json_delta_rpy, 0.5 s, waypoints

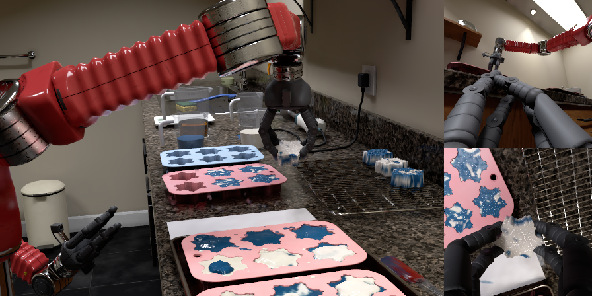R 575 -401 1023, 11 6 -99, 44 -90 0, 36, tips 18 -25 146, 18 27 147, -18 29 146, -18 -27 146. L 352 -65 861, 14 -72 68, -98 -19 0, 0, tips 18 -26 137, 18 -33 156, -18 -9 156, -18 9 156. Camera -421 -968 1293, 78 58 -23, 59 -81 -4

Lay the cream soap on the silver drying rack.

{"right": {"position": {"x": 19.8, "y": -105.5, "z": -29.3}, "rotation": {"roll": -5.6, "pitch": 11.3, "yaw": 4.7}, "grip": 0.17, "thumb": {"thumb_x": 0.1, "thumb_y": 11.4, "thumb_z": -3.7}, "index": {"index_x": 0.0, "index_y": -18.1, "index_z": -5.0}, "middle": {"middle_x": 0.0, "middle_y": -9.7, "middle_z": -2.2}, "ring": {"ring_x": 0.0, "ring_y": 12.5, "ring_z": -3.0}}, "left": {"position": {"x": -0.1, "y": 0.4, "z": 0.0}, "thumb": {"thumb_x": 0.0, "thumb_y": -6.8, "thumb_z": -5.8}, "index": {"index_x": 0.0, "index_y": 14.3, "index_z": -1.0}, "middle": {"middle_x": 0.0, "middle_y": 0.7, "middle_z": -0.1}, "ring": {"ring_x": 0.0, "ring_y": -0.6, "ring_z": -0.1}}}
